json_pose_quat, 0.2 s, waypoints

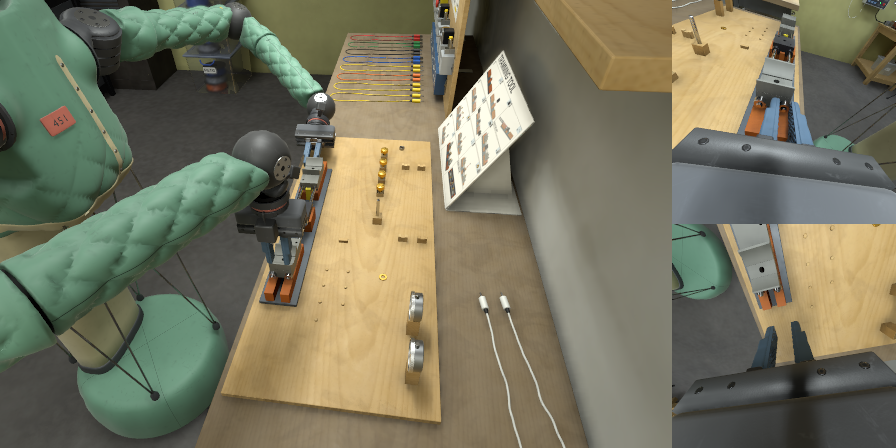R 667 -236 163, 0 0 -100, 100 1 0, 21. L 628 220 63, 1 -95 -31, -100 -1 0, 14. Base. Camera 866 -743 720, -13 73 -67, 99 15 -3
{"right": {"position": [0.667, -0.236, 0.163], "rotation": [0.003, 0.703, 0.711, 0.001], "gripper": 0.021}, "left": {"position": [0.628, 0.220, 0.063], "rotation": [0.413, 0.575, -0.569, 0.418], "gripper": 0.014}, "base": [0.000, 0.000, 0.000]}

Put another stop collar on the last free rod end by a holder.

{"right": {"position": [0.667, -0.235, 0.163]}, "left": {"rotation": [0.414, 0.575, -0.569, 0.418], "gripper": 0.024}}
